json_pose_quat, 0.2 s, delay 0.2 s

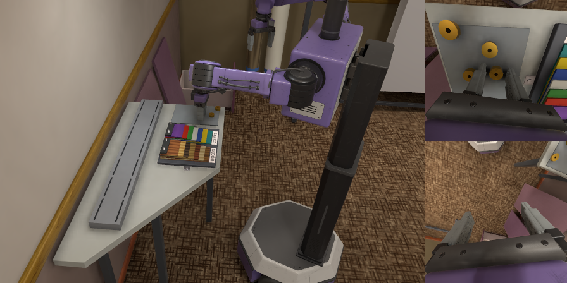R 383 -292 257, 0 0 -100, 62 79 0, 94. L 514 28 23, 0 0 -100, -26 97 0, 40. Base. Camera -114 1199 935, 34 -70 -63, -89 -45 2
{"right": {"position": [0.383, -0.292, 0.257], "rotation": [0.000, 0.326, 0.945, 0.003], "gripper": 0.094}, "left": {"position": [0.514, 0.028, 0.023], "rotation": [0.001, -0.129, 0.992, 0.001], "gripper": 0.040}, "base": [0.000, 0.000, 0.000]}

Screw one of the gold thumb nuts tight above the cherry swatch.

{"left": {"position": [0.514, 0.028, 0.022], "rotation": [0.002, -0.129, 0.992, 0.000], "gripper": 0.019}}
